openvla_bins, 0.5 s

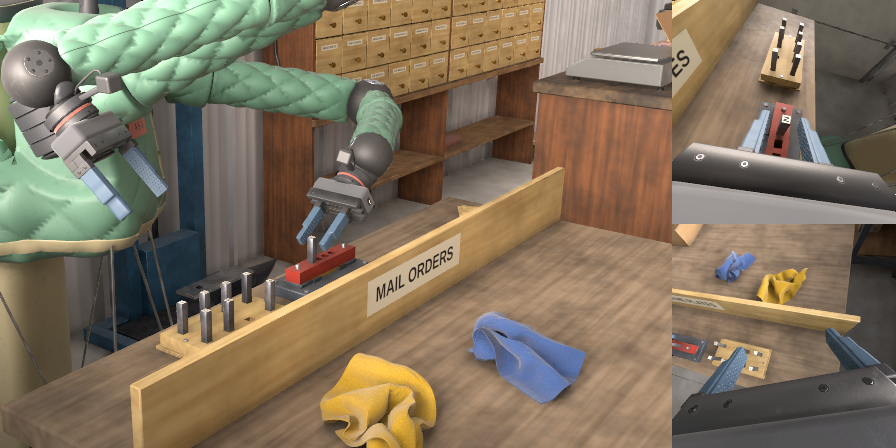R -259 -36 1240, 63 77 9, -21 28 -94, 110. L -38 28 1665, -49 75 -44, -81 -21 54, 40. Base. Camera 653, 2 -95 -32

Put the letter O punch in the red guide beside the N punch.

128 128 128 128 128 128 255 99 120 67 128 128 128 93 128 128 128
